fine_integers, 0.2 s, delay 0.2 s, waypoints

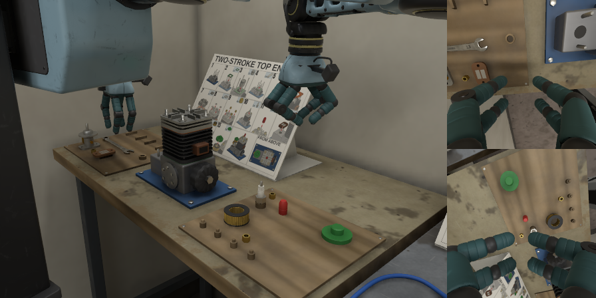R 382 -234 195, 0 1 -100, -87 50 0, 14, tips 19 -15 109, 19 15 109, -19 15 109, -19 -15 109. L 342 258 118, -6 1 -100, -30 -95 0, 34, tips 19 23 131, 19 -27 131, -19 -27 131, -19 28 131. Base. Camera -278 -561 412, 74 57 -34, 61 -79 0
38213,-23364,19477,-15648,27159,69,1422,1858,-1523,10900,1857,1520,10913,-1857,1516,10881,-1857,-1451,10895,34206,25756,11791,-30970,4835,956,3353,1859,2253,13110,1857,-2720,13139,-1857,-2732,13144,-1857,2766,13143,0,0,0

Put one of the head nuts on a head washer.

38175,-23327,19502,-15470,27275,127,1436,1858,-1528,10894,1857,1511,10922,-1857,1432,10845,-1857,-1462,10810,34336,28945,10346,-31355,-1717,1454,2441,1859,2020,13112,1857,-2120,13139,-1857,-2132,13143,-1857,2166,13143,54,-17,4
